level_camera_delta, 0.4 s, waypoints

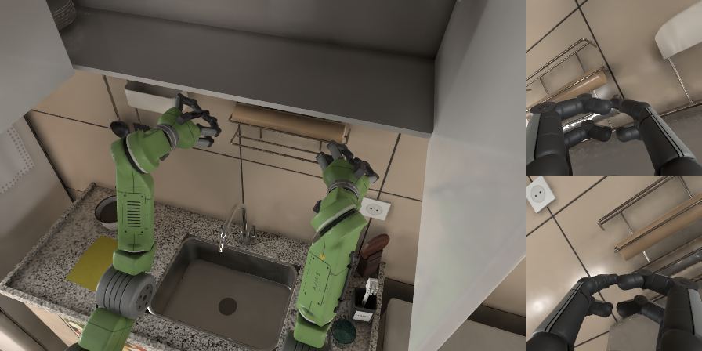R 197 575 619, 26 26 93, -80 -48 36, 0, tips 0 0 147, 18 11 109, -18 11 109, -18 -11 109. L -141 544 741, 40 26 88, -74 -46 48, 0, tips 0 0 147, 18 -11 108, -18 -11 108, -18 11 108. Camera 2155, 0 72 70, 100 0 0

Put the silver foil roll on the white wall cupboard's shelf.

R496424521500502442500t500500499i500500500m500500501r500500501 L513453510498480444500t500500500i500500500m500500500r500500500
